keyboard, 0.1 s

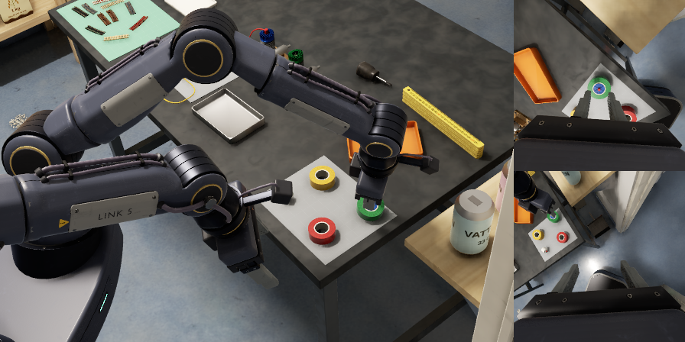R -78 838 632, 30 94 17, 14 14 -98, 78. L 108 1021 892, -5 97 25, -34 22 -91, 31. Camera 1088, -8 72 69, 99 10 0

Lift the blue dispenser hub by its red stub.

L> f6 w2 x11
